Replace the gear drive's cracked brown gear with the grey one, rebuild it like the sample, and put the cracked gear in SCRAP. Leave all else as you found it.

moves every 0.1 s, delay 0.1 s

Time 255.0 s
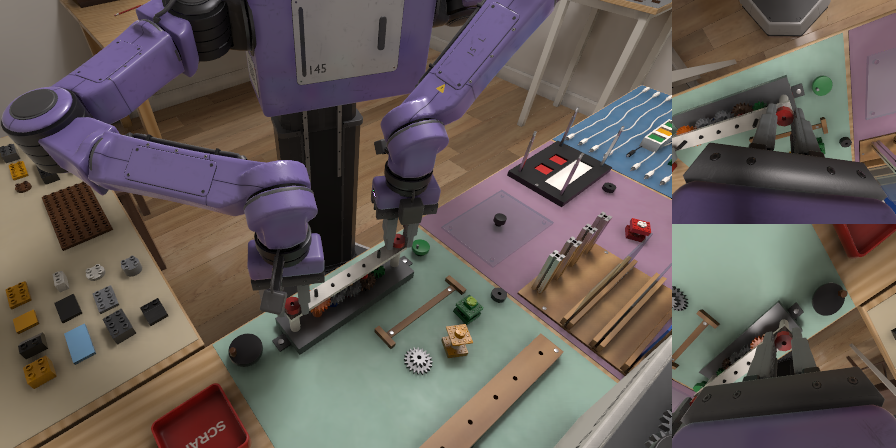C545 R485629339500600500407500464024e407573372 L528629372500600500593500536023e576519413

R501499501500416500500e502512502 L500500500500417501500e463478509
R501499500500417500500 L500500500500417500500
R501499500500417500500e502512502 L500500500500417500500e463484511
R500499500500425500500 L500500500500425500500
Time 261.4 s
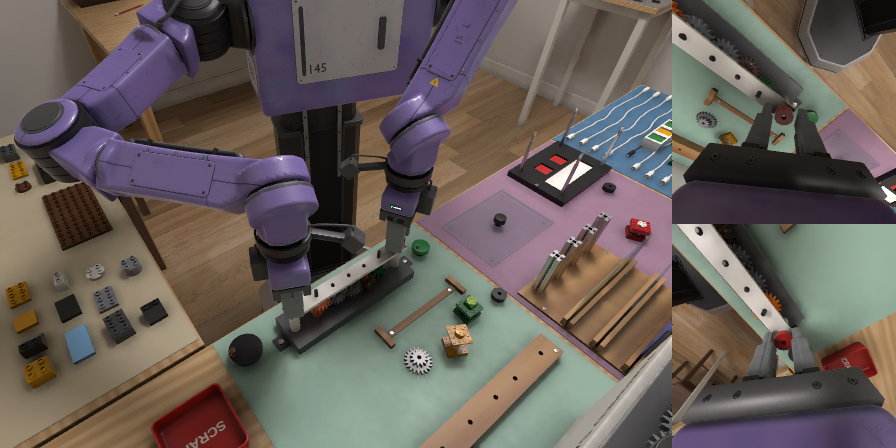C545 R485627339500600500521500402025e408577372 L527628373500600500567500575033e569514415

L501502500500533500500
L500501500500484500500
L500501500500446500500e474486506
L500500500500426500500
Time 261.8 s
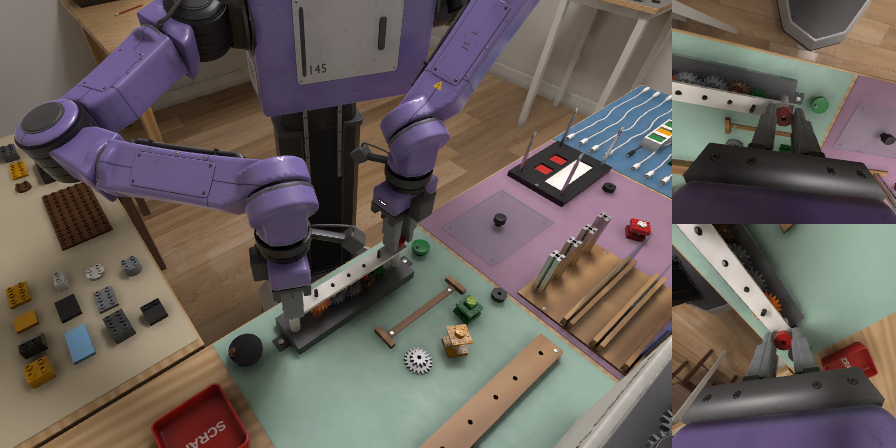C545 R485628339500600500521500402025e408577372 L527628373500600500558500581025e570515415

L500499500500420500500e463482511
L500497500500422500500
L501496500500442500500
hold
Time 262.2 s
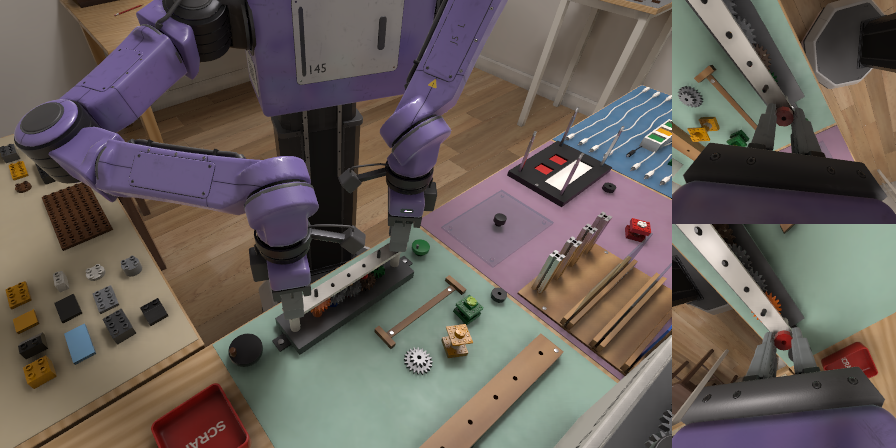C545 R485628339500600500521501402025e408577372 L527628372499600500491500600025e559510418

L501496500500485500500
hold
hold
hold
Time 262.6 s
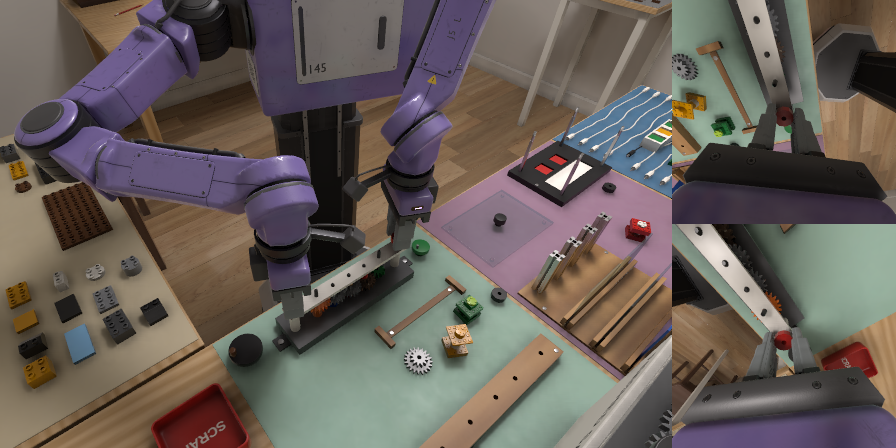C545 R485628339500600500521500402025e408577372 L528627373499600500478500598025e558509419

R501494500 L500494500
R501487499500502500500 L500487500500503500500
R502480494500513500500e502493497 L502481500500515500500e515493507
R502478488500527500500 L504479500500531500500e525495505
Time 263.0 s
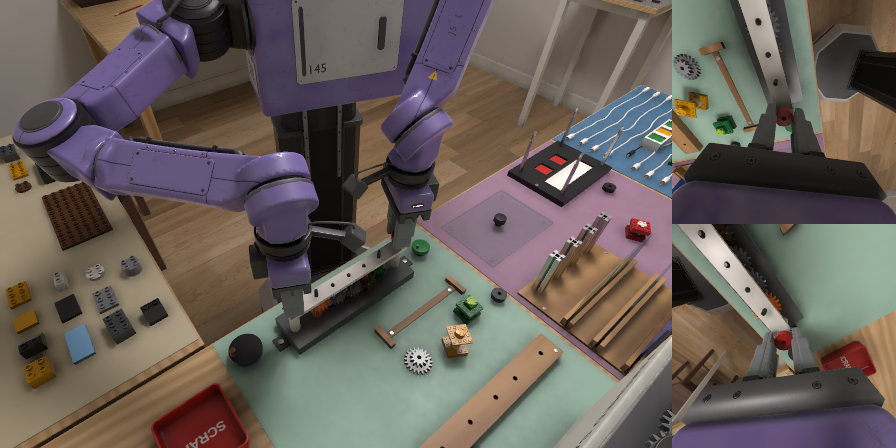C545 R485625339500600500518500402025e408576372 L528624372499600500482500598025e559508420

R503484480500545500500 L507484499500549500500e535502500
R504491473499559500500 L509491497500564500500e541510495
R505497468500568500500 L510497496500573500500e544517492
R505499466499573500500 L511499496499577500500e545521491
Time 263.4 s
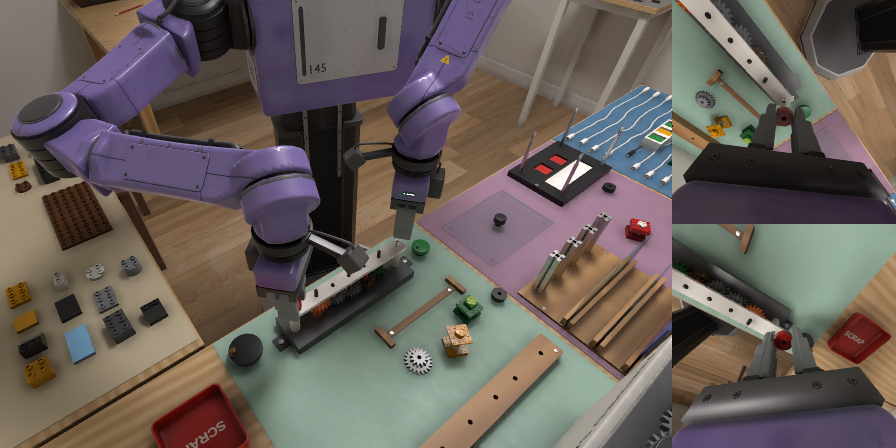C545 R486621332500600500464500407025e412573369 L530621372500600501542500591024e571510419

R505500465499575500500 L511500496499578500500e544524492
R505500466499575500500 L510500497499578500500e542526493
R505500466499575500500 L510501497500579500500e540529494
R505500466499575500500 L510501497500579500500e537530495
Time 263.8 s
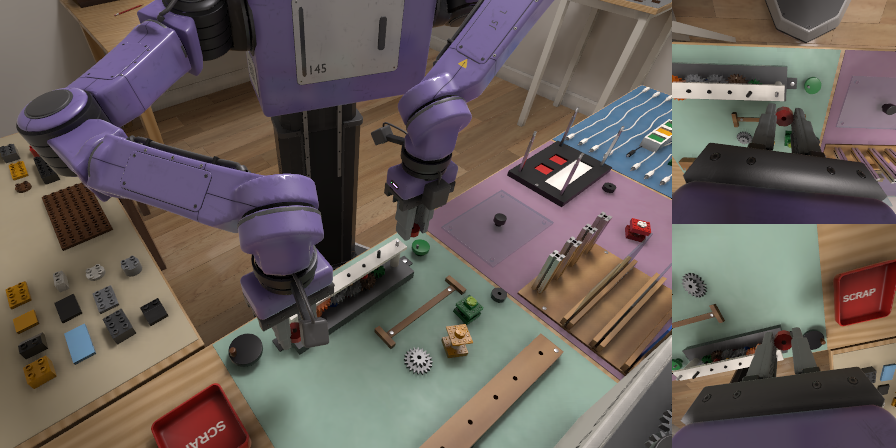C545 R488621321500600500407500462025e417569366 L533621371500600500596500528024e584517417

R505500466499575500500 L511501497500579500500e535531496
R505501466499575500500 L511500496499579500500e532531498
R505508467499574500500 L511500497499579500500e530531499
R504519469500569500500 L510501497499579500500e527531500
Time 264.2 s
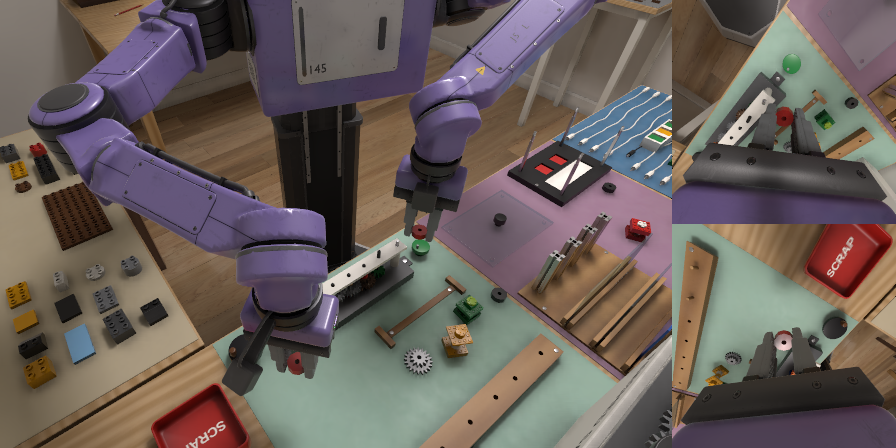C545 R489622310500600500409499542025e425566363 L536621370500600500584500446024e595527416

R503536476499552500500 L510501497500579500500e524530501
R502552485499533500500 L510502497500579500500e521530501
R501559493499516500500 L510506497500579500500e519531501
R500556498 L510513497500575500500e516532500
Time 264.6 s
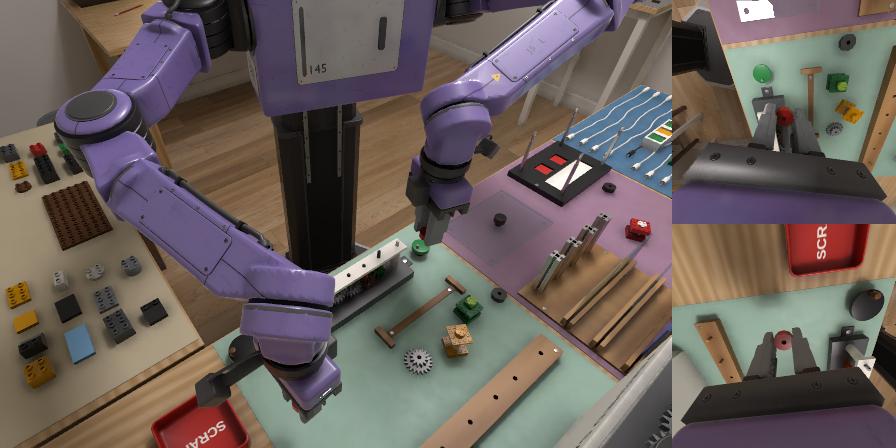C545 R490635304499600500438499578025e431570362 L539621369499600500514500401024e602537417

R500544500 L508532498499557500500e511536497
R500530501 L505550499499536500500e504539493
R500516500 L502560500e500539492
L500560500
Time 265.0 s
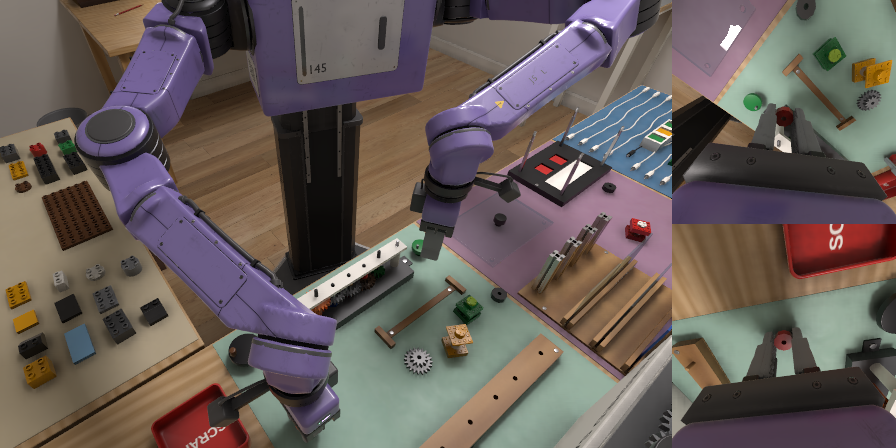C545 R490647304500600500439500579025e433575363 L541636368500600500463500407024e604548415

L499547501
L500532501
L500517501
hold
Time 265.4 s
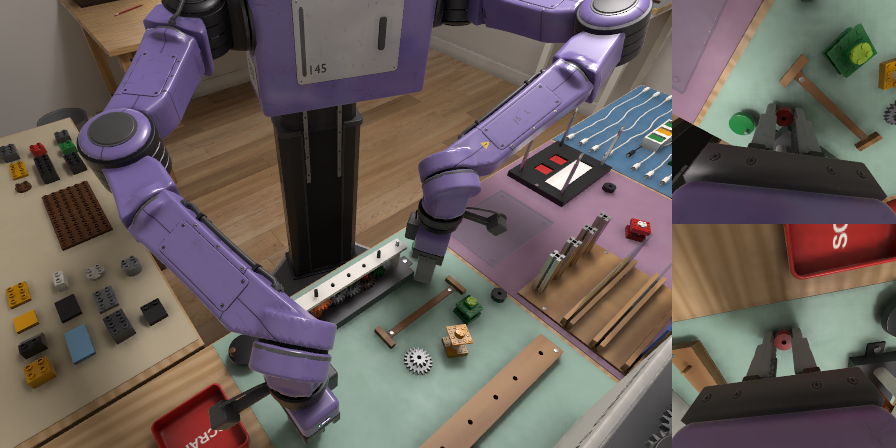C545 R490647304500600500439500579025e433575363 L541646369500600500462500407025e603555413

L500503500500500500500
hold
hold
R500500500500500500513 L500501500500500500514
hold
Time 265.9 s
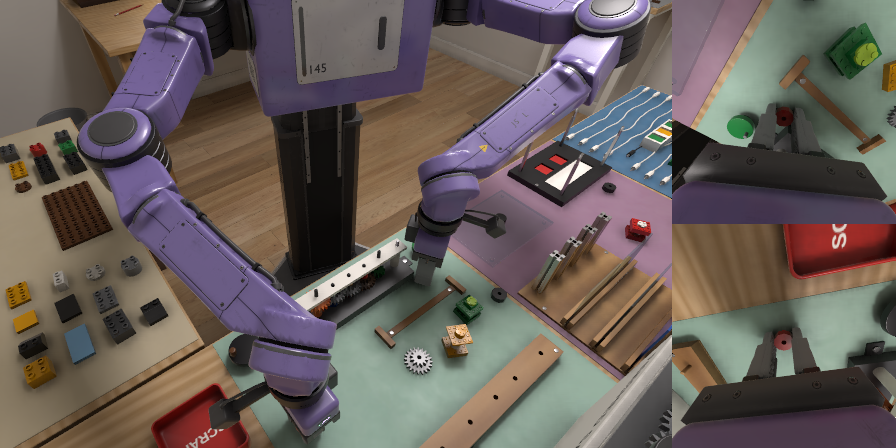C545 R490647304500600500439500579038e433575363 L541647369500600500462500407039e603555413

hold
hold
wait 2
L500489500
L500478500
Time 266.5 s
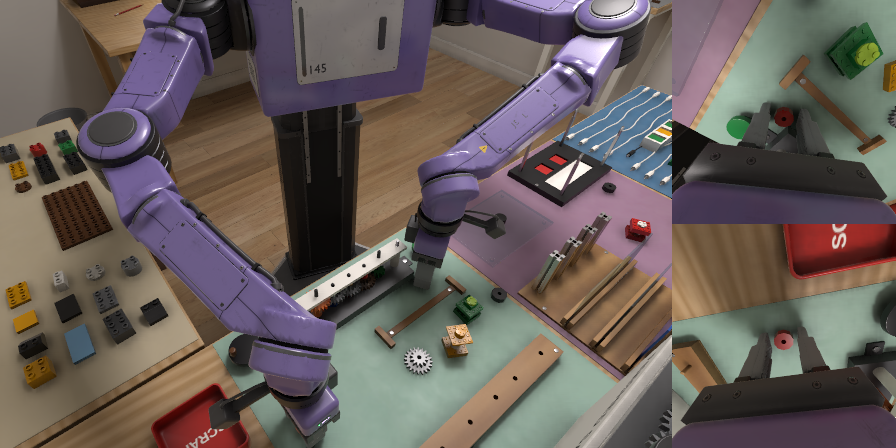C545 R490647304500600500439500579038e433575363 L541647369500600500462500407038e603555413

L500464500e506483506
L500456500
L500451501
L498450500500499500500
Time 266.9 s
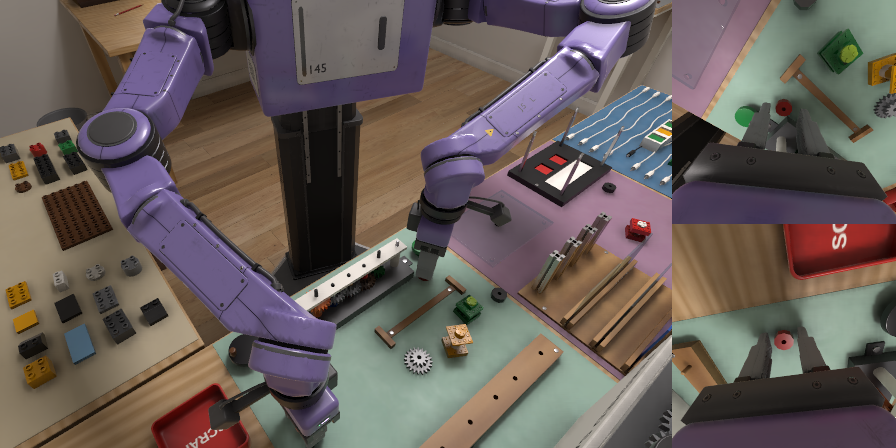C545 R490647304500600500439500579038e433575363 L541634368500600500462499407038e605549415

L488457496501490500500
L474466491501479500500e477477490
L459479486501466500500e462480481
L448490482500457500500e451485476
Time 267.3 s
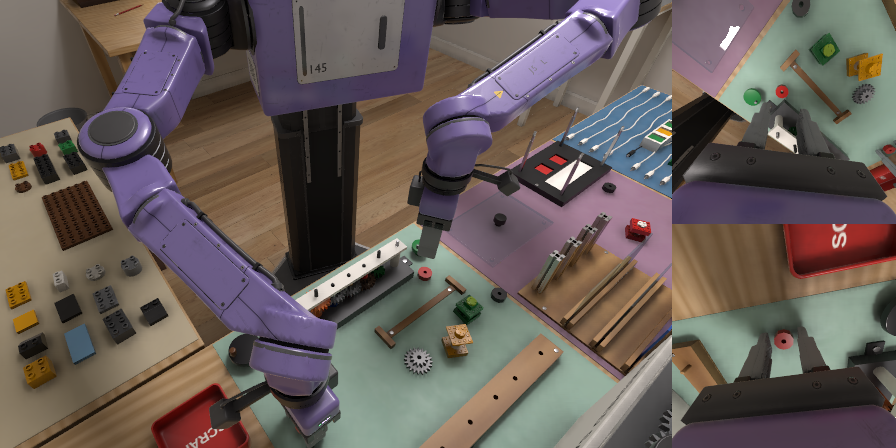C545 R490647304499600500439500579038e433575363 L537623367500600500474500403038e600541413

L442497480500451500500e442489474
L439500480500449500500e437492476
L440503480500449500500e435494480
L443507481500452500500e437499484
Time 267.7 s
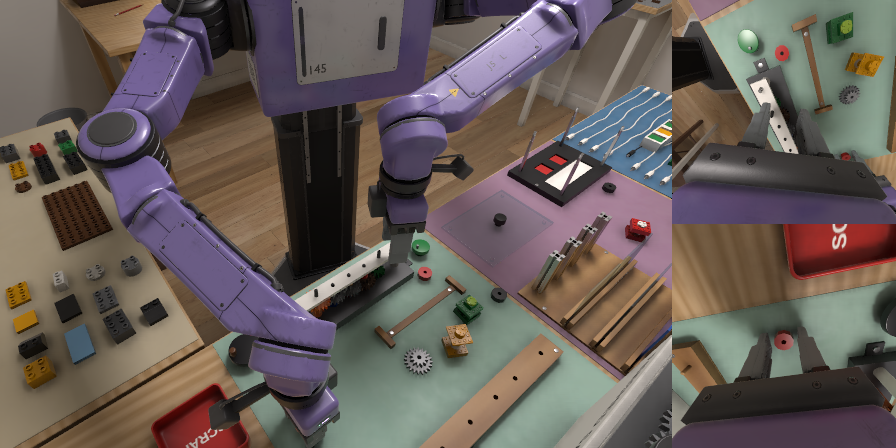C545 R490647304500600500439500579038e433575363 L517622360500600501532501405038e581537405

L458518486499464500500e452507488
L474529491499478501500
L488532496
L496528498499496501500
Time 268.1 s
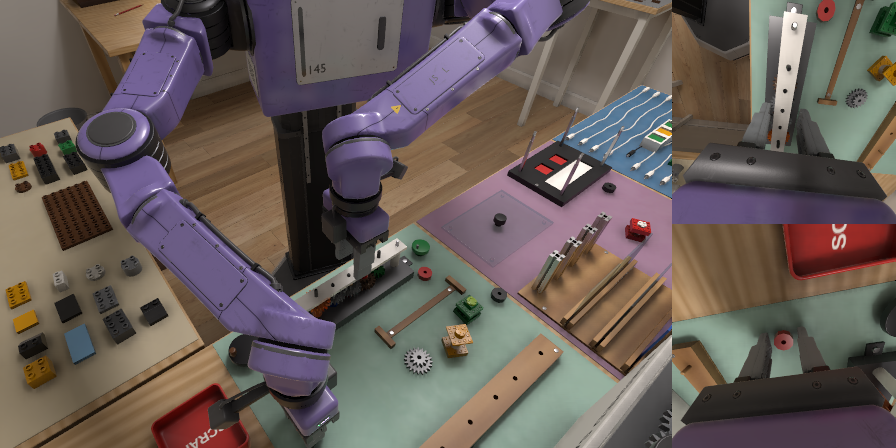C545 R490647304500600500439500579038e433575363 L506629356500600500560500420038e568540402

L500518500
L500509500
hold
hold
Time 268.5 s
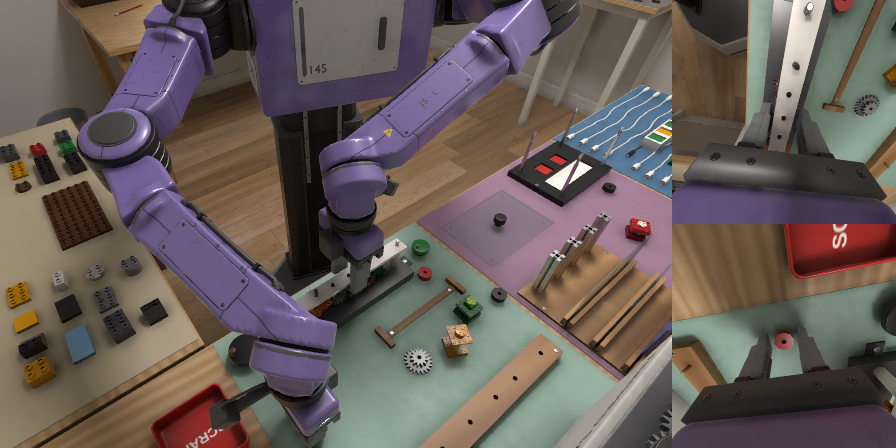C545 R490647304500600500439500579038e433575363 L506633356500600500561500421038e567542401

hold
hold
L501500500500500500462
hold
hold
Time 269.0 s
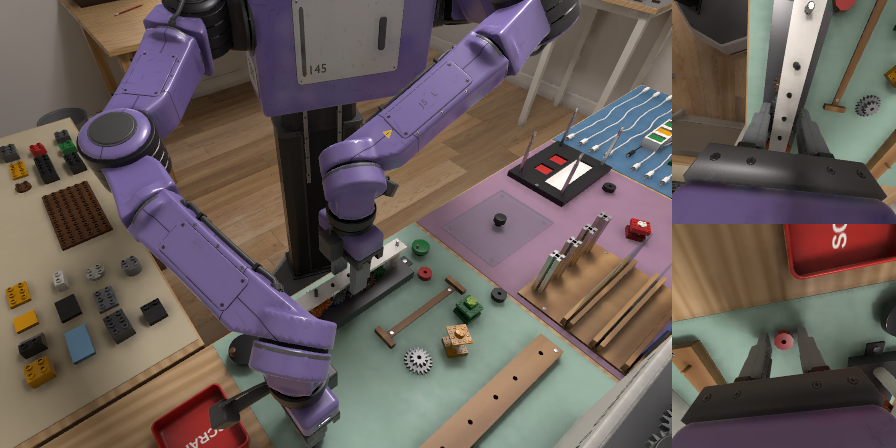C545 R490647304500600500439500579038e433575363 L506633356500600500561500421025e567542401

hold
hold
hold
L500493501
L500485501
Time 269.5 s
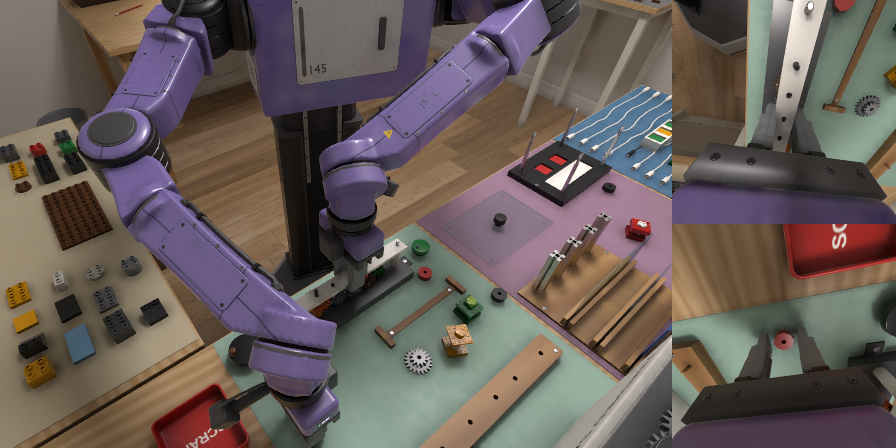C545 R490647304500600500439500579038e433575363 L506633356500600500561500421025e568542401

L500478500
L502474500
L513473497e513488505
L528475495e524488507
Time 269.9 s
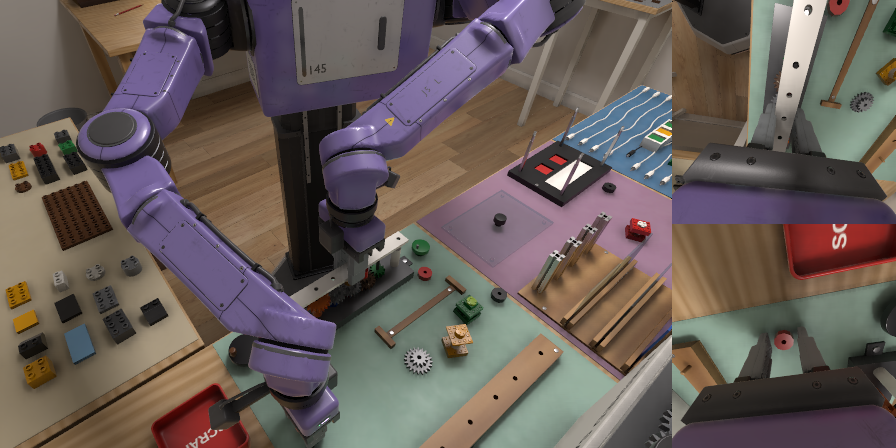C545 R490647304500600500439500579038e433575363 L506627356500600500561500421025e569538403

L546483491e535493508
L559492488e541497510
L566503487e543504510
L566514487
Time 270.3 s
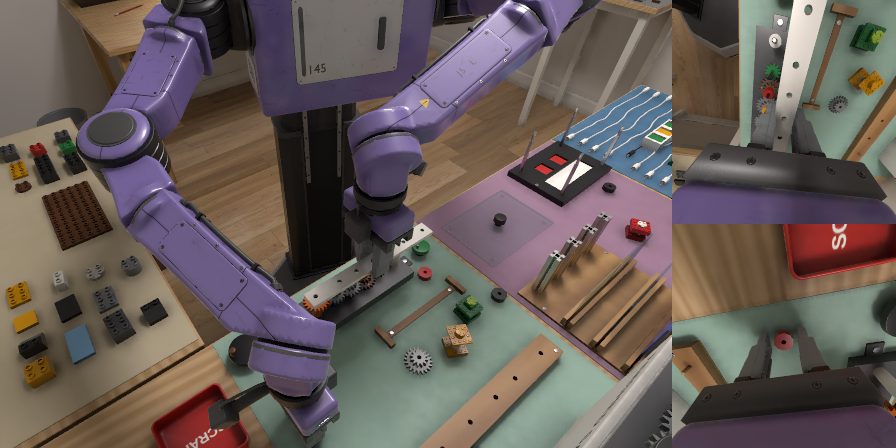C545 R490647304500600500439500579038e433575363 L520622353499600500561500421025e581536406

L552533491
L535549494
L519557497e505533494
L508556499
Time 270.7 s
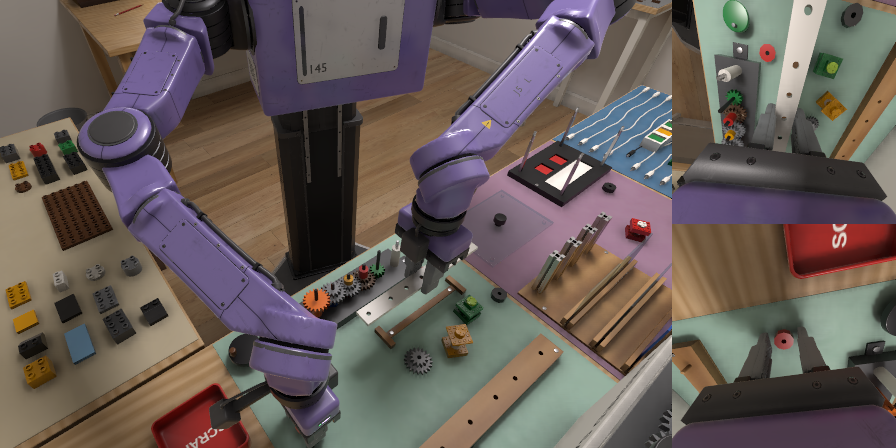C545 R490647304500600500439500579038e433575363 L536632350499600500561501421025e588543406

L503544500
L500530500
L500516500
hold
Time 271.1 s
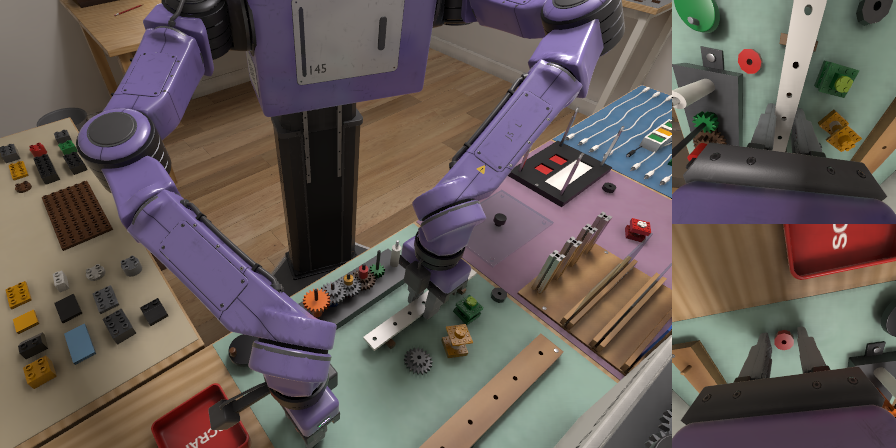C545 R490647304500600500439500579038e433575363 L537646350500600500561500421025e587550405

hold
hold
L500501501500500500513
hold
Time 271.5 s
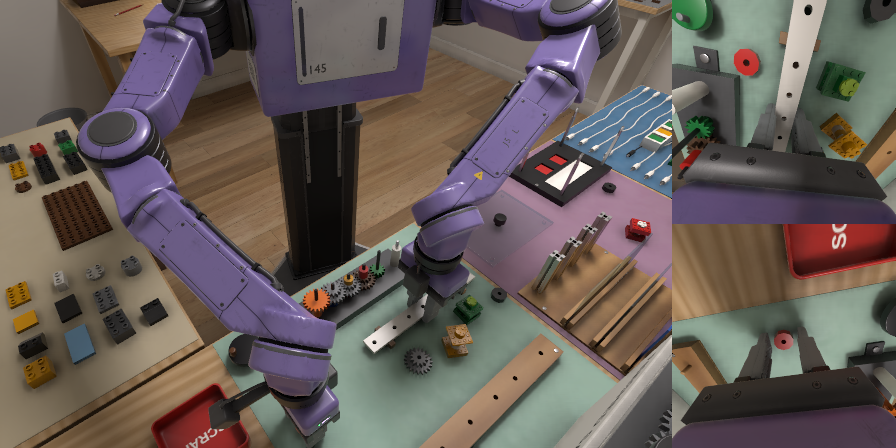C545 R490647304500600500439500579038e433575363 L537647350500600500561500421038e587550404

hold
hold
L500499500
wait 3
L500489500
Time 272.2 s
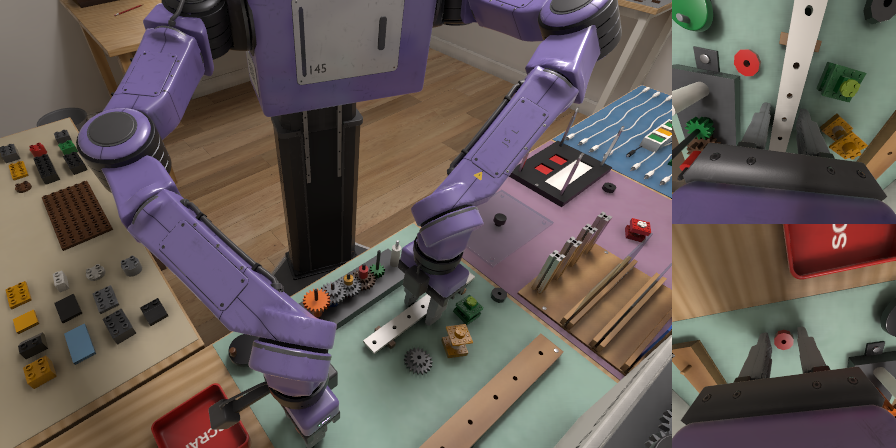C545 R490647304500600500439500579038e433575363 L537647350500600500561500421038e587550404

L500478500
L500465500
L500457500e507478507
L500452500
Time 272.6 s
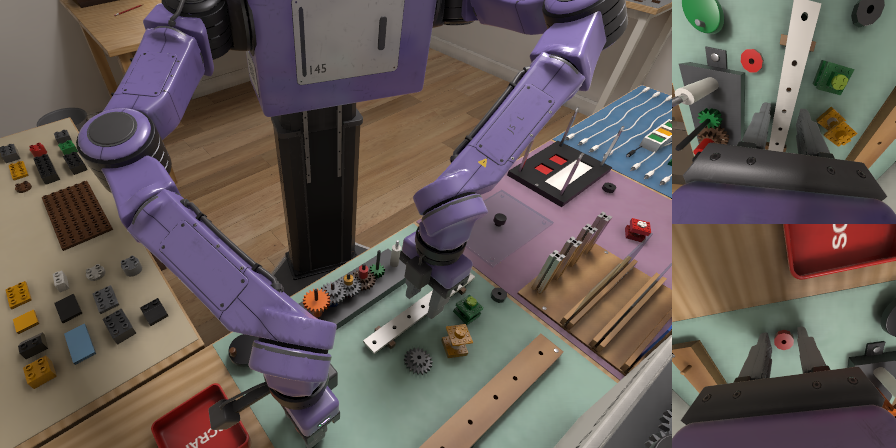C545 R490647304500600500439500579038e433575363 L537636350500600499561500421038e588545406

L498451500501500500520
L484457499
L467466498501499500500
L448479496500498500480e463494489
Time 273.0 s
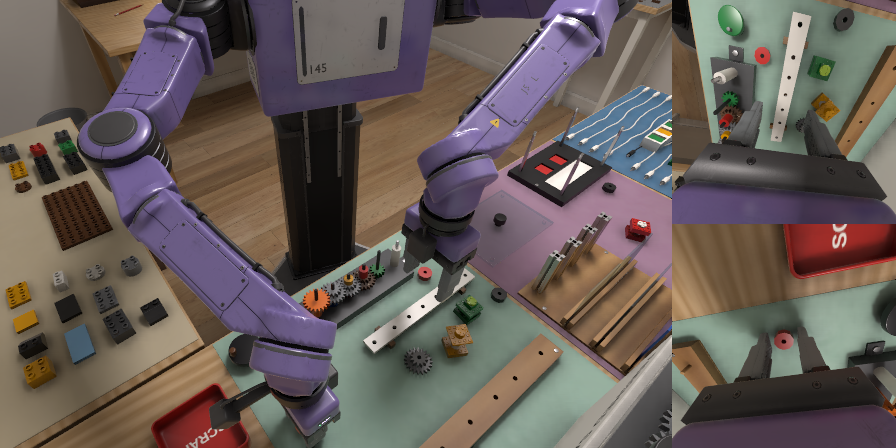C545 R490647304499600500439500579038e433575363 L532623350499600500562500421058e586538407

L436490495500497499500e451502485
L430497495500496500511e445509484
R500500500 L428500495500496500500e442512487
L428503495500496500495e439517490
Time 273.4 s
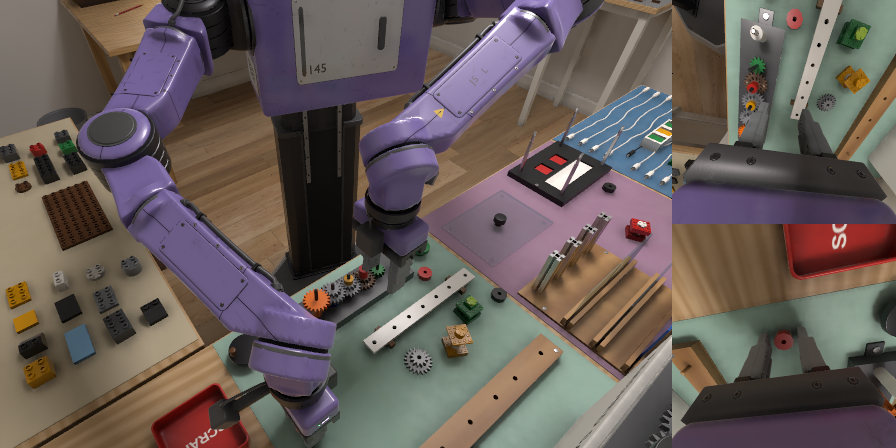C545 R490647304500600500439500579038e433575363 L513622348500600501564500424058e570539403

L431507495
L447521496499498500500
L466534498
L483537499499499501510
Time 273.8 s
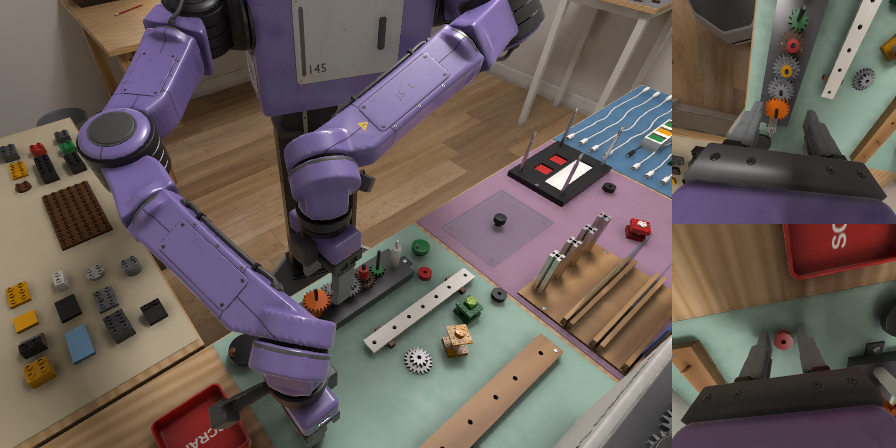C545 R490647304500600500439500579038e433575363 L495627346501600501567500425041e553546401

L494532499499499501518
L499521499
L500511500
L500504500500500500500
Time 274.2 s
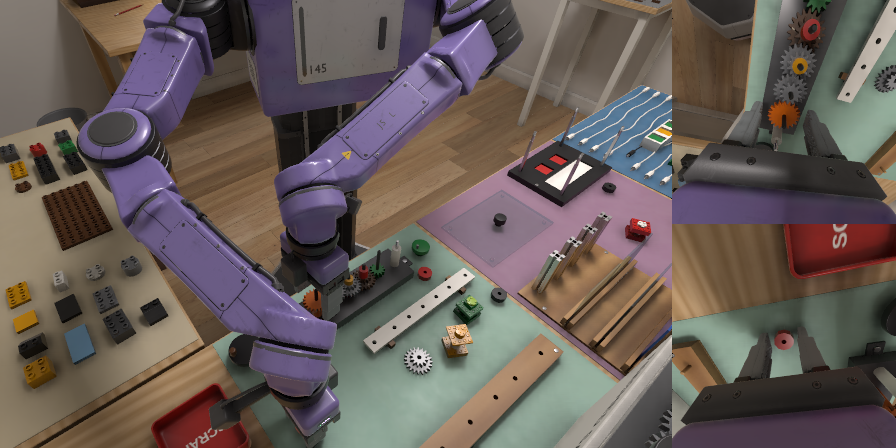C545 R490647304500600500439500579038e433575363 L493635346500600500567500426059e551551400

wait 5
L500500500500500500460
L500500500500500500460
L500500500500500500460
hold
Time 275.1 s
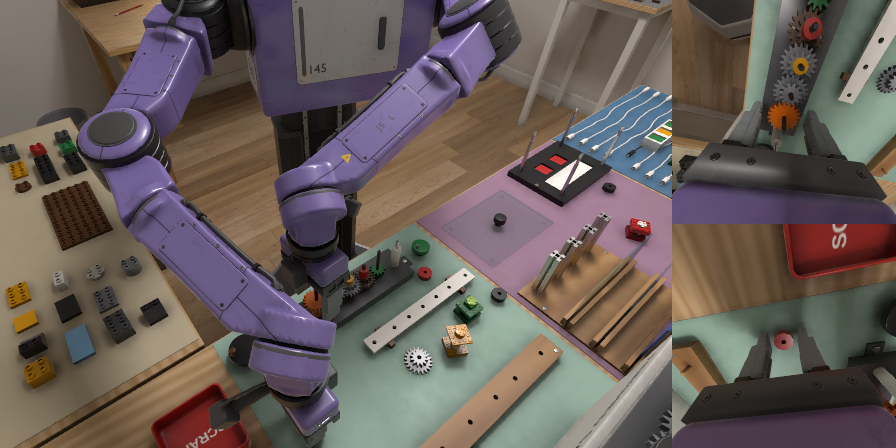C545 R490647304500600500439500579038e433575363 L493635346500600500567500426059e551551400

hold
hold
L500500501500500500490
L500500500500500500490
L500500500500500500490
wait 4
L501489500
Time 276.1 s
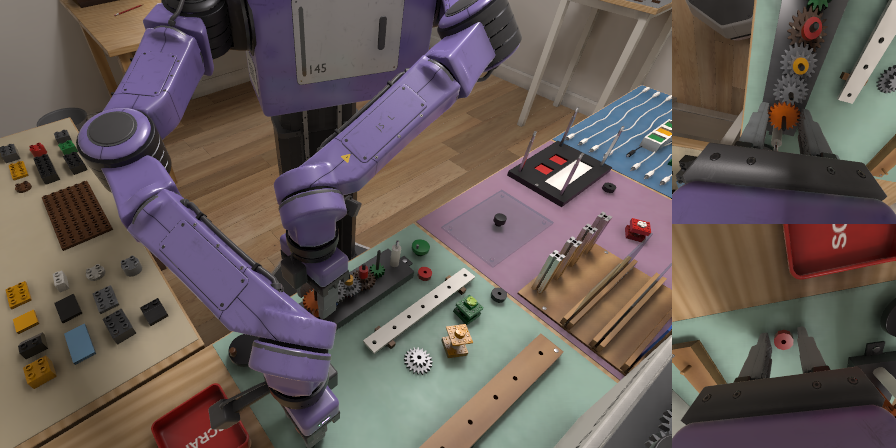C545 R490647304500600500439500579038e433575363 L493635346500600500567500426042e550551400

R500498500 L501478500
R500490500 L501464500e507481502
R500479500 L500456501e507478503
R501467500 L500451501e506476504
